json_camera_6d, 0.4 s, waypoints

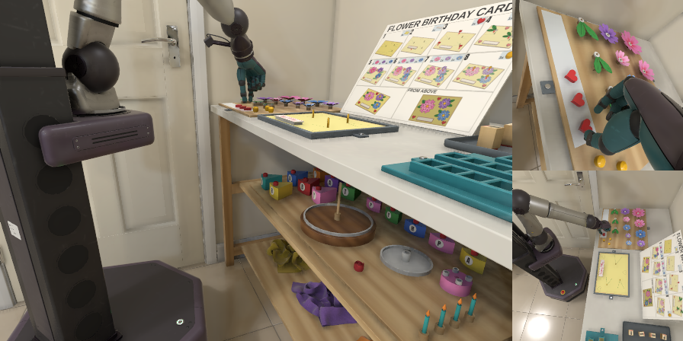R -28 -239 966, 0 95 31, 38 -29 88, 17, tips 15 24 124, 15 69 126, 7 43 74, -10 40 66, -22 39 60. Base. Camera 901, 0 -95 -31
{"arm": {"position": [-0.028, -0.239, 0.966], "rotation": [-0.923, -0.117, 0.366, 0.384, -0.288, 0.877], "gripper": 0.017, "thumb": [0.015, 0.024, 0.124], "index": [0.015, 0.069, 0.126], "middle": [0.007, 0.043, 0.074], "ring": [-0.010, 0.040, 0.066], "little": [-0.022, 0.039, 0.060]}, "base": [0.000, 0.000, 0.000]}

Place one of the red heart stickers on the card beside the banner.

{"arm": {"position": [-0.028, -0.239, 0.969], "rotation": [-0.926, -0.112, 0.360, 0.377, -0.291, 0.879], "gripper": 0.017, "thumb": [0.015, 0.024, 0.124], "index": [0.015, 0.069, 0.126], "middle": [0.006, 0.043, 0.074], "ring": [-0.010, 0.040, 0.066], "little": [-0.022, 0.039, 0.060]}, "base": [0.000, 0.000, 0.000]}
